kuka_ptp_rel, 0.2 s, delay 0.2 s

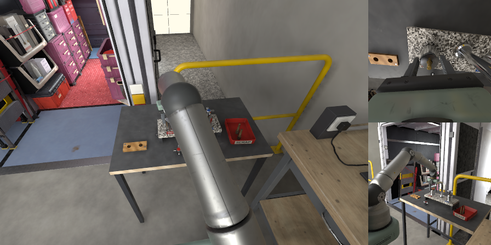R joints -19 52 -16 68 15 61 171, 682 114 112, 0 0 -100, 18 -98 0, 55. Torso joints 541. Base. Head -8 44. Camera 13 138 736, 71 -10 -70, -15 -99 0

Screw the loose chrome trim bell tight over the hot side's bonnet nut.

PTP_REL {A1 0.77, A2 -0.08, A3 1.37, A4 -0.18, A5 -1.24, A6 0.02, A7 -5.80}
GRIP(64.9)
